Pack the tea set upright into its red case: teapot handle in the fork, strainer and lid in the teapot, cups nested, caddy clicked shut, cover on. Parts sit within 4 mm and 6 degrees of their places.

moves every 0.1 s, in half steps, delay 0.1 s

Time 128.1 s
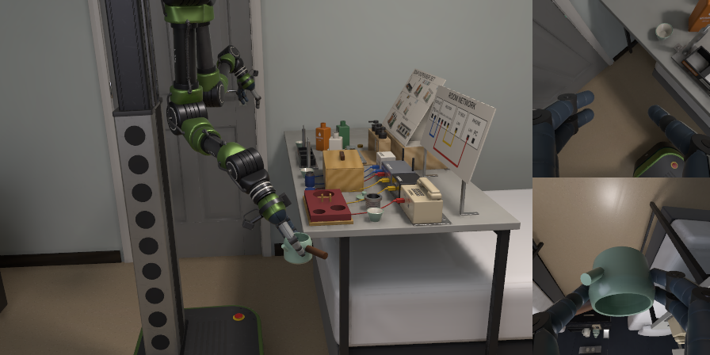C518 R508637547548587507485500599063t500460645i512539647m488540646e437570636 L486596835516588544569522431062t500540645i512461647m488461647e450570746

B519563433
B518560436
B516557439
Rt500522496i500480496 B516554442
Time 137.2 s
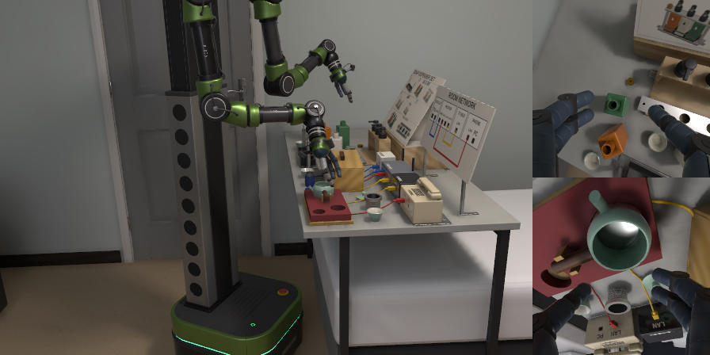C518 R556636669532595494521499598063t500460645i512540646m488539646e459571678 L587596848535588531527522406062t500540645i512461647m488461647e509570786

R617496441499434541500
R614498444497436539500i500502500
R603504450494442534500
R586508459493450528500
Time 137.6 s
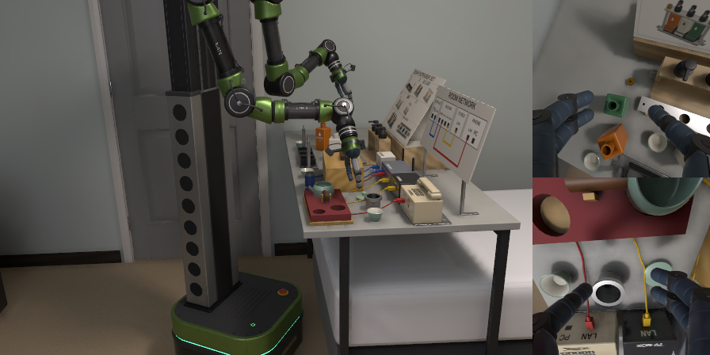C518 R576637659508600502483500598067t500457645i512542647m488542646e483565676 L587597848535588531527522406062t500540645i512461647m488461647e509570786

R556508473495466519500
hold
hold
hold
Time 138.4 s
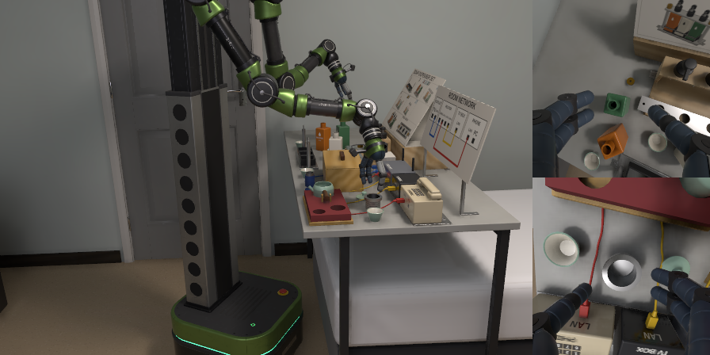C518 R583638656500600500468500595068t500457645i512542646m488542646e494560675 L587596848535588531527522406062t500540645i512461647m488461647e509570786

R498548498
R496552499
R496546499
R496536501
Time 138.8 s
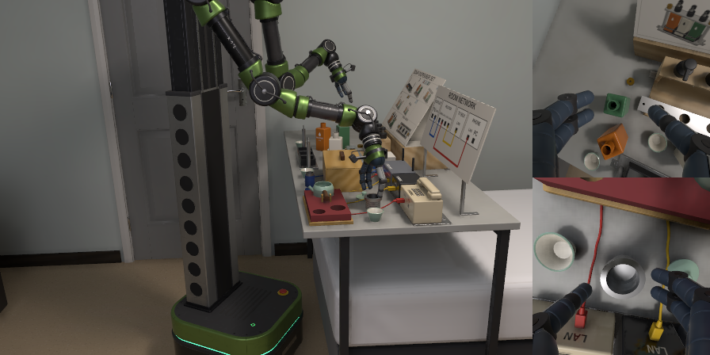C518 R583646656500600499468501595068t500457645i512542646m488542646e496558675 L587597848535588531527522406062t500540645i512461647m488461647e509570786

R496522501
R498510500
hold
Rt500504500i500496500m500496500
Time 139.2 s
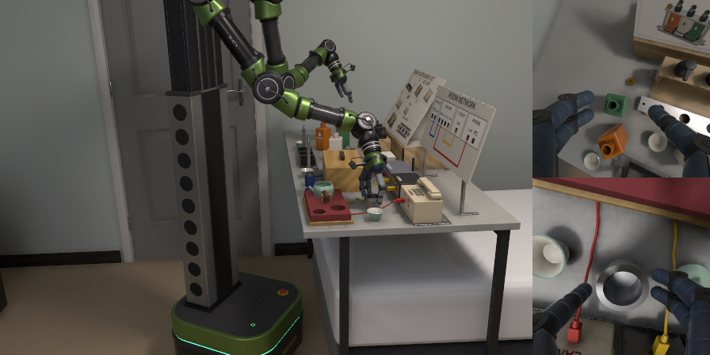C518 R582649656500600499468501595068t500457645i512542646m488542646e498557675 L587597848535588531527522406062t500540645i512461647m488461647e509570786

Rt500505500i500495500m500495500
Rt500505500i500495500m500495500
Rt500505500i500495500m500495500
Rt500505500i500495500m500495500
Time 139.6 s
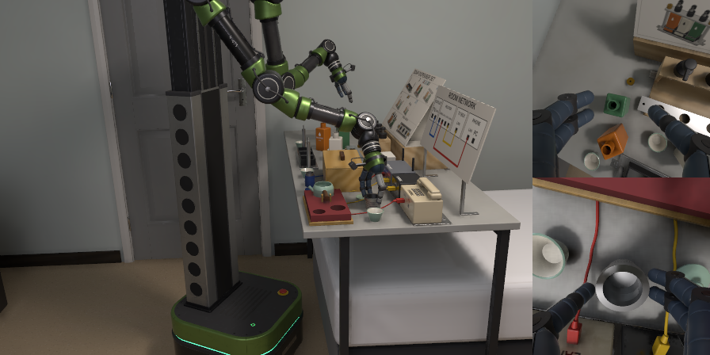C518 R583649656500600499468501595058t500462645i512538646m488537646e498557675 L587597848535588531527522406062t500540645i512461647m488461647e509570786

Rt500505500i500495500m500495500
Rt500499500i500499500m500501500
Rt500504500i500497500m500497500
Rt500509498i500494499m500494499
Rt500512498i500492499m500491499
R498494498
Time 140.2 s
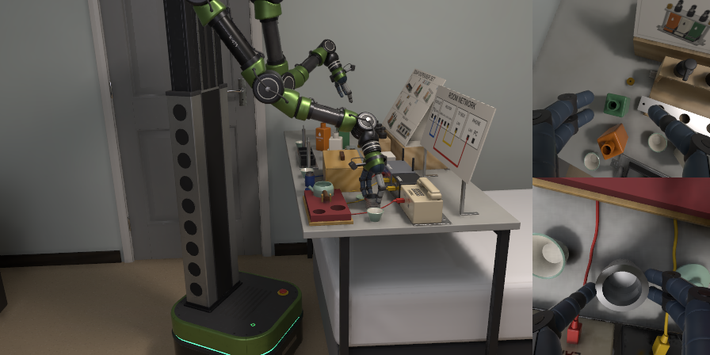C518 R583649656500600499468501595053t500465645i512535647m488536647e498557675 L587597848535588531527522406062t500540645i512461647m488461647e509570786

R496468499t500511498i500490498m500490498
R492434501
R479402508
R460384516
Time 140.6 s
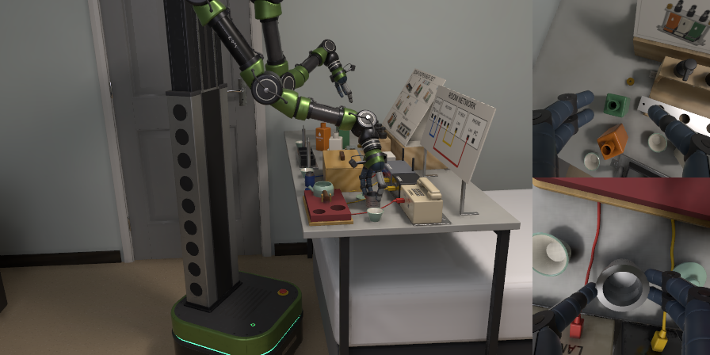C518 R582644656500600499468501595052t500465645i512534646m488535646e493560675 L587597848535588531527522406062t500540645i512461647m488461647e509570786

R432390527
R407408538
R385438548
R372464555
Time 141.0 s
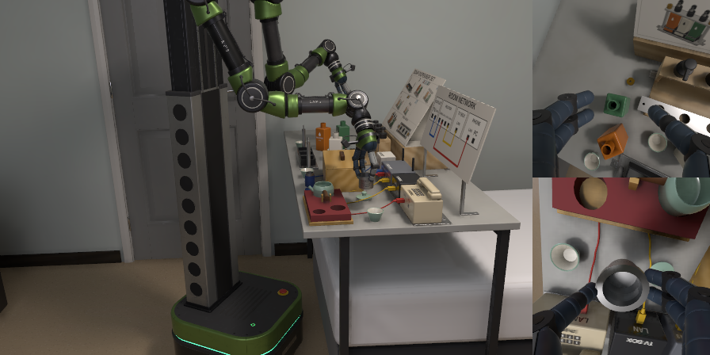C518 R573628660501600499468501595052t500465645i512534646m488535646e478567677 L587597848535588531527522406062t500540645i512461647m488461647e509570786

R364484558
R364500558
R379514551
R402524541
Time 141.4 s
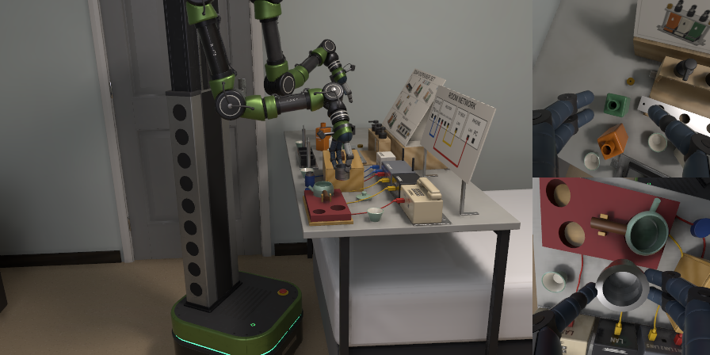C518 R553625669501600499468501595052t500465645i512534646m488535646e459571678 L587596848535588531527522406062t500540645i512461647m488461647e509570786

R435522524
R464514513
hold
hold
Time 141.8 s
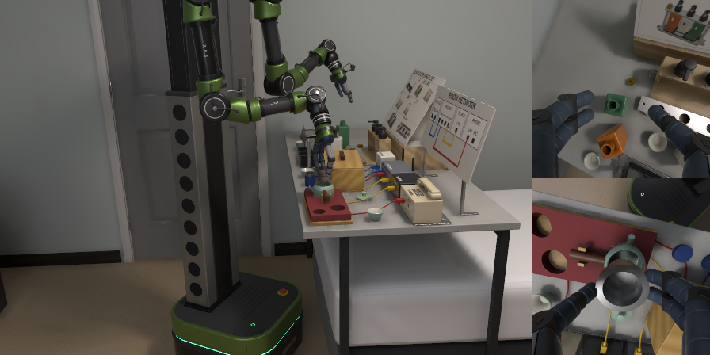C518 R543628673501600499468501595052t500465645i512534646m488535646e452571677 L587596848535588531527522406062t500540645i512461647m488461647e509570786

hold
hold
R496508499502500502500
R496520499
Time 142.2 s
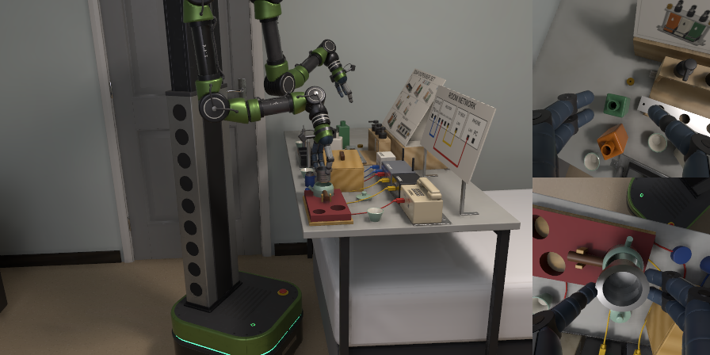C518 R543628673500600499468501595052t500465645i512534646m488535646e452572677 L587597848535588531527522406062t500540645i512461647m488461647e509570786

R496534499502500502500
R498544498
R498548498
R498546500
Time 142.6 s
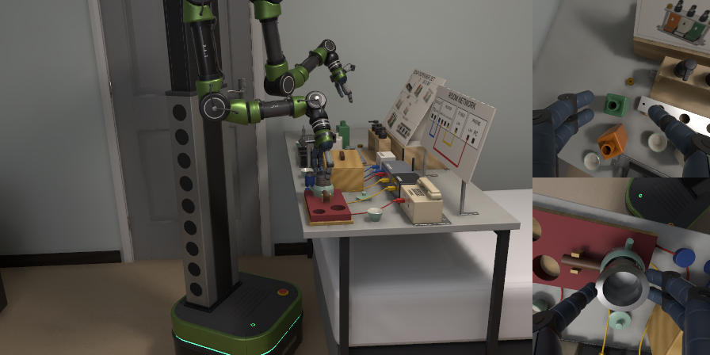C518 R543634673499600500468499595052t500465645i512534646m488535646e452571677 L587597848535588531527522406062t500540645i512461647m488461647e509570786

R498540500
R498530500t500508499i500493499m500493499
R498520498t500503500i500498500m500498500
Rt500499500i500501500m500501500
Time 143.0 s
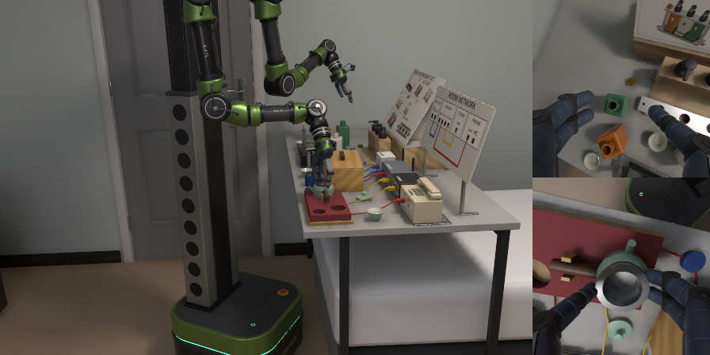C518 R543640673499600500468499595053t500465645i512535646m488535646e453571677 L587597848535588531527522406062t500540645i512461647m488461647e509570786

Rt500498500i500502500m500502500
Rt500497500i500503500m500503500
Rt500496500i500504500m500504500
Rt500496500i500504500m500504500
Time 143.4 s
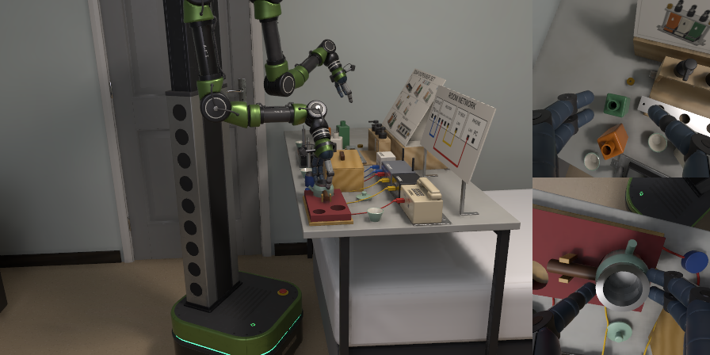C518 R543640673499600500468499595059t500462645i512538646m488539646e453571677 L587597848535588531527522406062t500540645i512461647m488461647e509570786

Rt500497500
R498496500m500501500
R511478502
R527460505500498500500t500504500i500496500m500496500
R561458511500494500500t500512500i500488500m500488500
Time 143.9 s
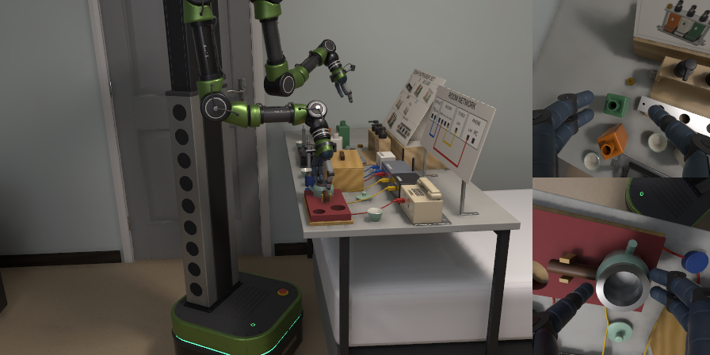C518 R544639673499600500468499595064t500459645i512540646m488541646e454571677 L587597848535588531527522406062t500540645i512461647m488461647e509570786

R592468515500492500500t500512500i500488500m500488500
R618482521500490500500t500512500i500488500m500488500
R628492523500490500500t500510500i500489500m500488500
R630506522500490498500t500503500i500498500m500498500
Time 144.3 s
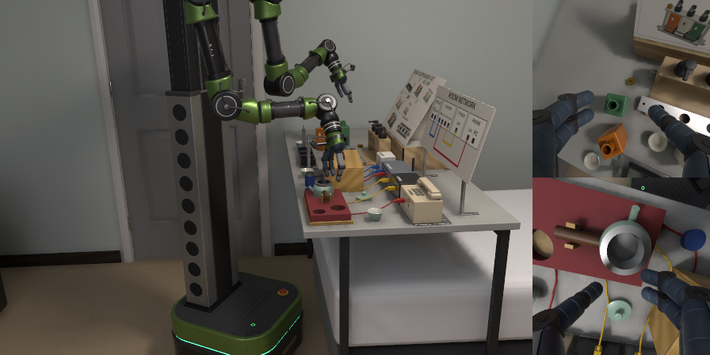C518 R557635676499600500464499593037t500473645i512527647m488527646e469569680 L587596848535588531527522406062t500540645i512461647m488461647e509570786

R622518522500490498500t500502500i500498500m500498500
R599536516t500502500i500498500m500499500
R571546511502494498500t500507498i500494499m500494499
R540540507t500501500i500499500m500499500
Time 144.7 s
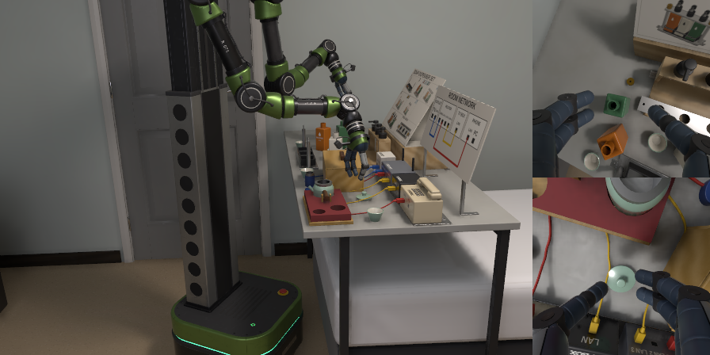C518 R577639679499600500460500592027t500478645i512522646m488522646e487563683 L587597848535588531527522406062t500540645i512461647m488461647e509570786

Rt500504499i500497499m500497499
R504508501500498498500t500499501i500499501m500499501
Rt500502500i500498500m500498500
Rt500498501i500500501m500500501
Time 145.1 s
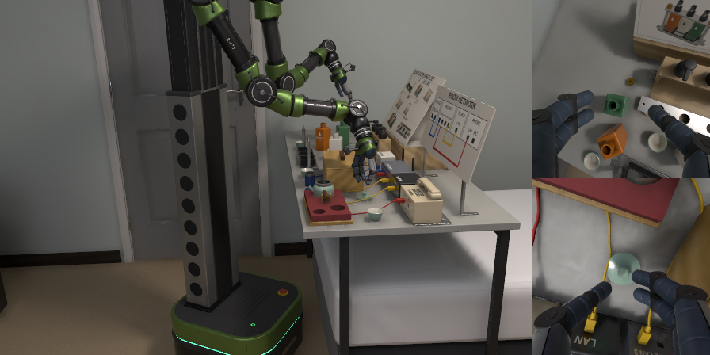C518 R580642680500600500459499591023t500480645i512520647m488521646e491561683 L587597848535588531527522406062t500540645i512461647m488461647e509570785

hold
R498502498
R498518498
R496534499
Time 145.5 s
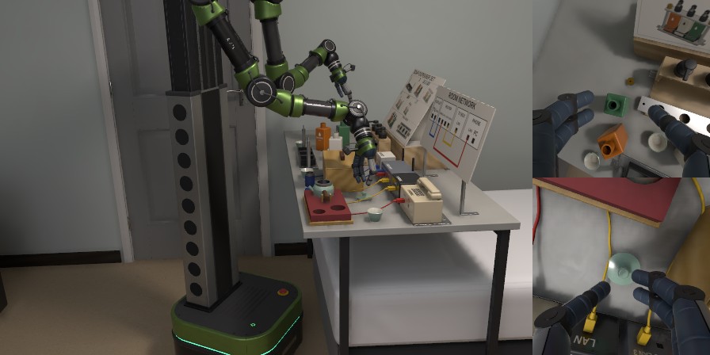C518 R580644680500600500458500591025t500479646i512520647m488521647e491561683 L587597848535588531527522406062t500540645i512461647m488461647e509570786

R496548499
R496550501
R498546500
R496536501
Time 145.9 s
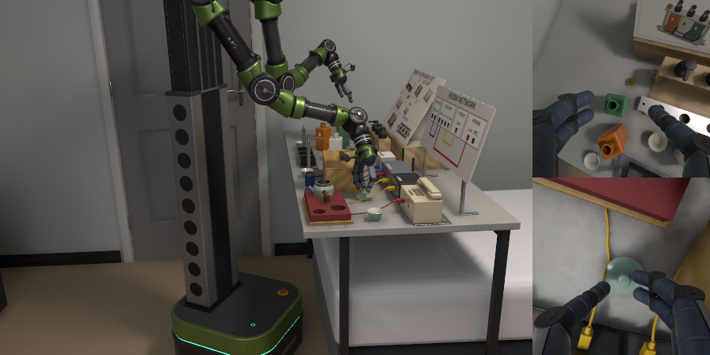C518 R579650680500600500458500591025t500479646i512520647m488521647e494559684 L587597848535588531527522406062t500540645i512461647m488461647e509570786

R498524498
hold
R496504499
Rt500505500i500495500m500495500
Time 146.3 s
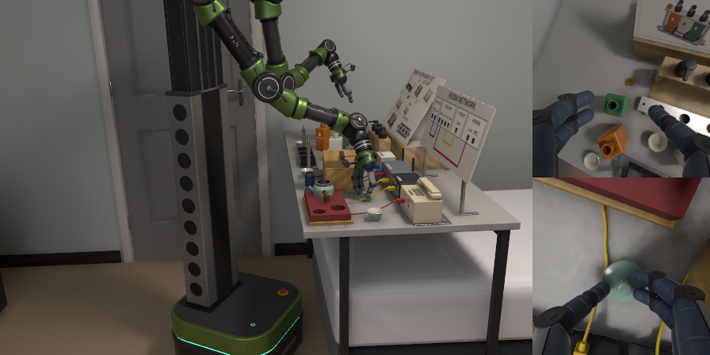C518 R580654680500600500458500591025t500479646i512520647m488521647e496558684 L587597848535588531527522406062t500540645i512461647m488461647e509570786

Ri500494500m500494500
Rt500506500i500494500m500494500
Rt500506500i500493500m500494500
Rt500501500i500493500m500494500
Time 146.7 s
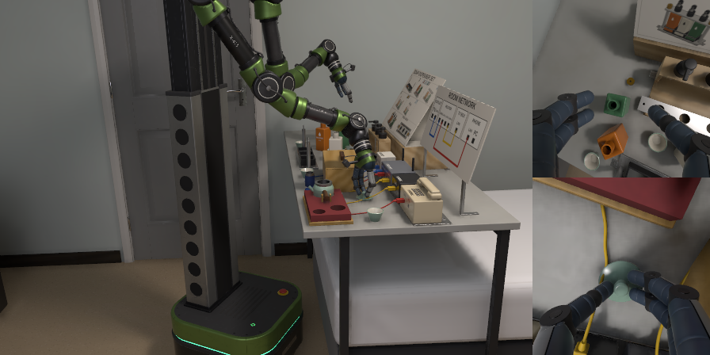C518 R579653680500600500458500591013t500484646i512514647m488515647e496558684 L587597848535588531527522406062t500540645i512461647m488461647e509570785

Ri500493499m500494499
Ri500493499m500496499
Rt500502499i500496499m500498499
Rt500507498m500496499
Rt500511496i500495498m500493498
R498496498t500513495i500493497m500491497
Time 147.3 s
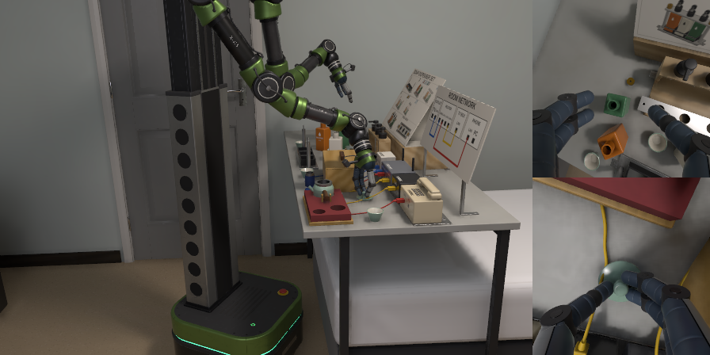C518 R579653680500600500458500591008t500485646i512508647m488511647e496558684 L587597848535588531527522406062t500540645i512461647m488461647e509570786

R498472498m500491496
R496442499i500493497m500490496
R491408498
R479388496500502500500
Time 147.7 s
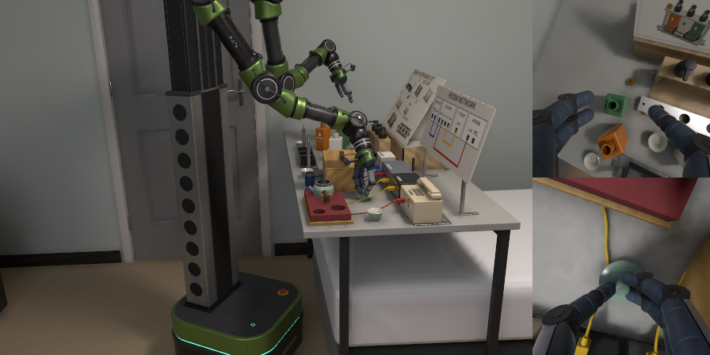C518 R579647680500600500458500591007t500486645i512508647m488511647e492560683 L587597848535589531527522406062t500540645i512461647m488461647e509570786

R451388491500504500500
R424400486500508500500
R397428481500510500500
R380454478500510500500
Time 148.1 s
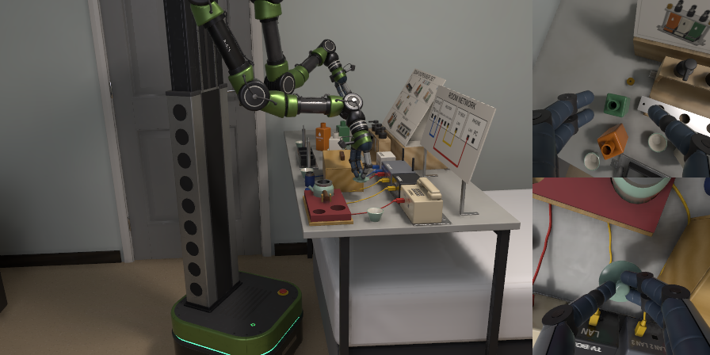C518 R571631678501600500461500592007t500486645i512508647m488511647e478566681 L587597848535588531527522406062t500540645i512461647m488461647e509570786

R369476476500510502500
R369488476500510502500
R380496478500510502500
R397498481
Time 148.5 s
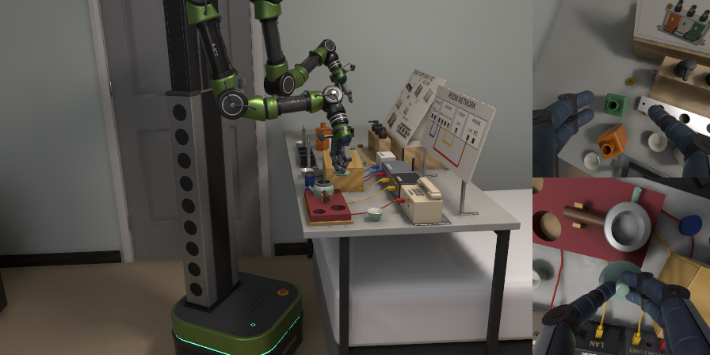C518 R554628675500600500466500594007t500486645i512508647m488511647e460571678 L587596848535588531527522406062t500540645i512461647m488461647e509570786

R430500487
R460500493500502500500
R483500497
hold
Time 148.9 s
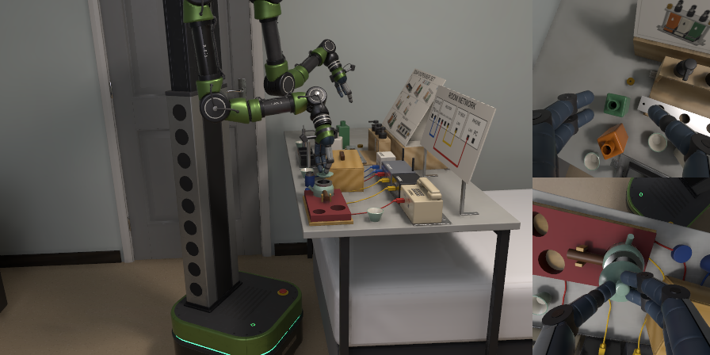C518 R543629673500600500468500595007t500486645i512508647m488511647e452571677 L587596848535588531527522406062t500540645i512461647m488461647e509570786

hold
hold
R496508501502500502500
R496516501507500503500
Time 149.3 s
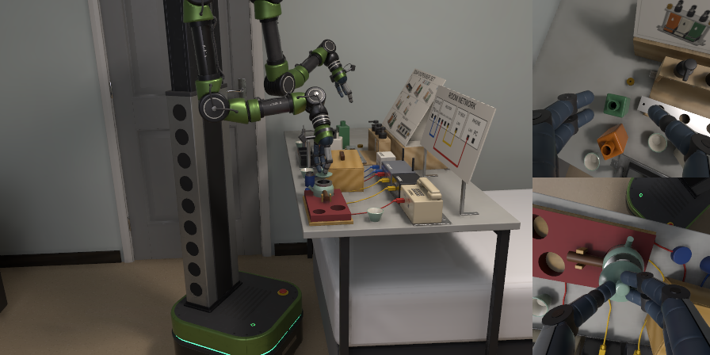C518 R543629673500600501468499595007t500486645i512508647m488511647e452572677 L587597848535588531527522406062t500540645i512461647m488461647e509570786

R496526501
R498530500
R498530500
R498526500t500508497i500495498m500492497
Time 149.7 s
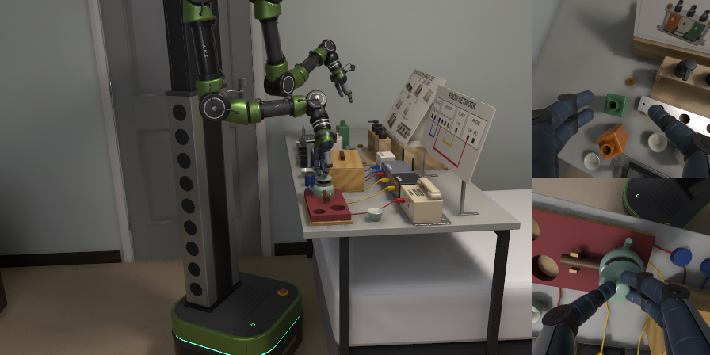C518 R543633674499600503468497595007t500486645i512508647m488511647e452571677 L587597848535588531527522406062t500540645i512461647m488461647e509570786

Rt500503499i500498499m500497499
R498508498t500499500i500501500m500501500
Rt500498500i500502500m500502500
Rt500497500i500503500m500503500
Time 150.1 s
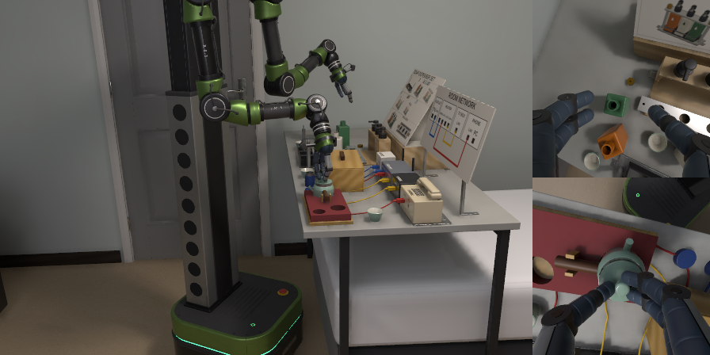C518 R543635673499600503468497595010t500484646i512509647m488513647e452571677 L587596848535588531527522406062t500540645i512461647m488461647e509570786

Rt500496500i500504500m500504500
Rt500495500i500510500m500507500
Rt500498500i500508500m500504499
hold
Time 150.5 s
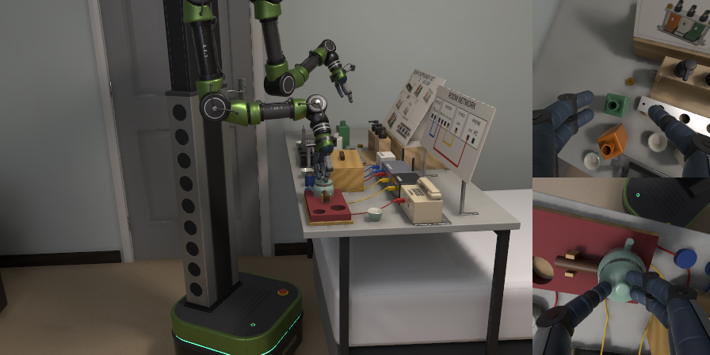C518 R543635673499600503468497595021t500480646i512517647m488519647e453571677 L587597848535588531527522406062t500540645i512461647m488461647e509570786

hold
R498494498
R504476491
R516456477t500496500i500504500m500504500
R540456452t500487500i500513500m500513500
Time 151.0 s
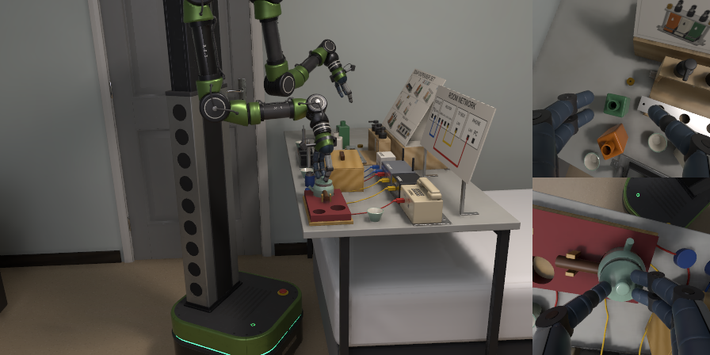C518 R544633672499600503468497595023t500479646i512520647m488520646e453571677 L587597848535588531527522406062t500540645i512461647m488461647e509570786

R563468425498500498500t500481500i500519500m500519500
R580484406
R590494396t500491500
R592496391m500504500
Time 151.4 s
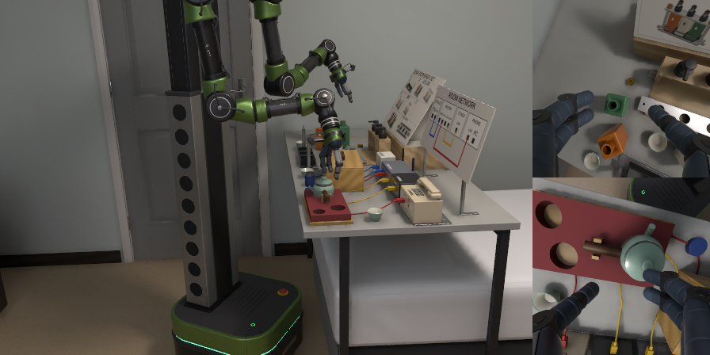C518 R553629662499600503468497595057t500462646i512537647m488536646e463570676 L587597848535588531527522406062t500540645i512461647m488461647e509570786

R592498391496500499500
R590498392
R590500394
R585514399
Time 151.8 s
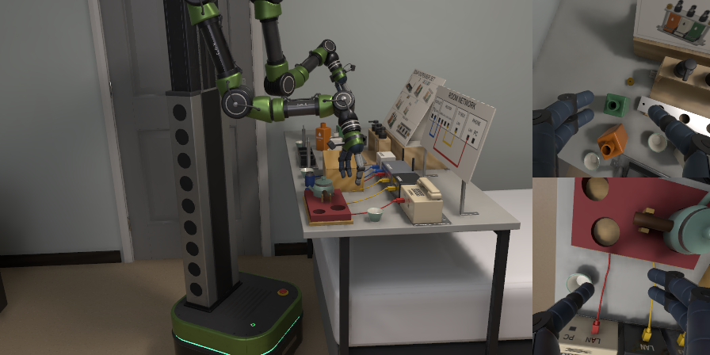C518 R567629646499600501468498595062t500460646i512538647m488539646e479566672 L587597848535588531527522406062t500540645i512461647m488461647e509570786

R576532408498500498500
R553556435
R530568462
R510556486
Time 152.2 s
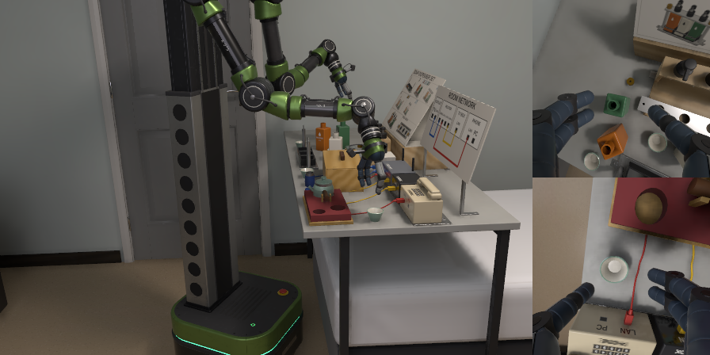C518 R579635633499600501468499595062t500460646i512538647m488539646e492560667 L587597848535588531527522406062t500540645i512461647m488461647e509570786

hold
hold
hold
hold
